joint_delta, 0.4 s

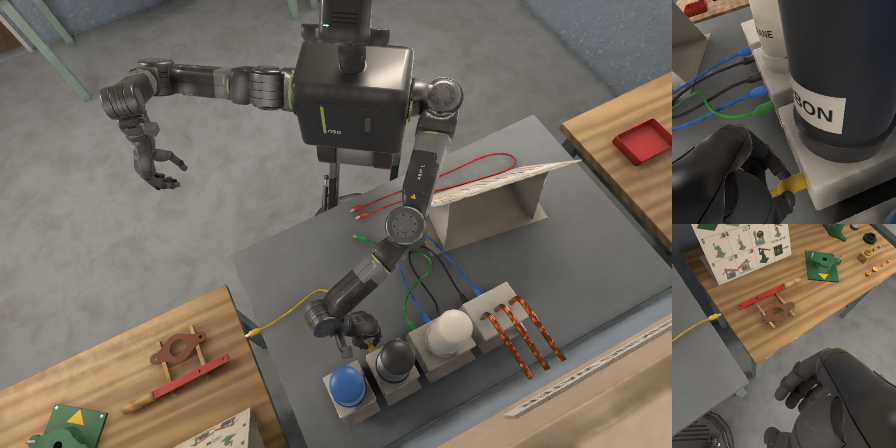R joints 130 97 -92 118 102 -105 58, 274 -410 1203, -22 42 -88, 84 -38 -39, 28, tips 15 25 124, 21 69 125, 4 68 125, -12 69 122, -28 71 110. L joints 75 -4 -100 36 -117 102 -2, 567 120 886, 36 16 -92, 59 -80 9, 0, tips 12 -39 122, 15 -64 126, 6 -45 63, -10 -42 57, -22 -41 51. Torso joints 369. Base. Camera 740 132 2089, -40 -13 -91, -17 98 -6

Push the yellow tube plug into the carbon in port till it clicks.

R500500501501500500501501t500500500i500500500m500500500r500500500l500500500 L503531500568497511536499t508468482i510546473m500500500r500500500l500500500 B500500500
